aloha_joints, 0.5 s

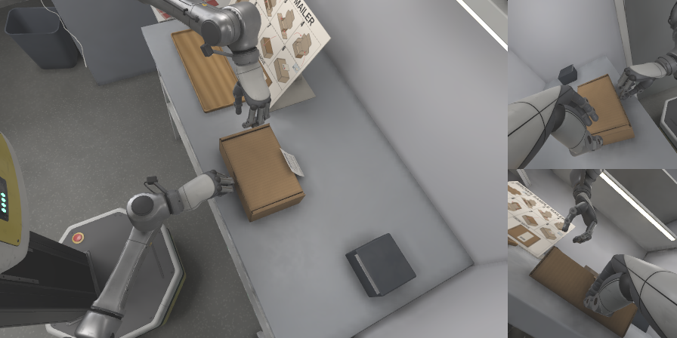R joints -4 12 -52 94 -85 -52 96, 503 -30 837, 74 -2 -67, 67 -2 74, 0, tips 17 42 134, 19 55 135, 7 47 73, -11 44 65. L joints 54 47 -57 103 89 -62 -19, 595 96 942, -15 1 -99, -19 98 3, 27, tips 15 -29 134, 25 -72 136, 6 -72 135, -11 -73 131. Torso joints 797. Base. Camera 362 -311 1622, 26 34 -90, 90 -42 10
[0.945, 0.814, -0.996, 1.797, 1.548, -1.081, -0.335, 0.26, 0.015, -0.029, 0.134, 0.025, -0.072, 0.136, 0.006, -0.072, 0.135, -0.011, -0.073, 0.131, -0.064, 0.210, -0.900, 1.642, -1.480, -0.907, 1.668, 0.00, 0.017, 0.042, 0.134, 0.019, 0.055, 0.135, 0.007, 0.047, 0.073, -0.011, 0.044, 0.065, 0.797, 0.000, 0.000, 0.000]

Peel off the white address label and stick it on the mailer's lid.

[0.944, 0.815, -0.996, 1.800, 1.547, -1.081, -0.334, 0.26, 0.015, -0.029, 0.134, 0.025, -0.072, 0.136, 0.006, -0.072, 0.135, -0.011, -0.073, 0.131, -0.072, 0.198, -0.886, 1.708, -1.432, -0.899, 1.578, 0.00, 0.017, 0.046, 0.133, 0.019, 0.051, 0.135, 0.007, 0.047, 0.074, -0.011, 0.044, 0.066, 0.797, 0.000, 0.000, 0.000]
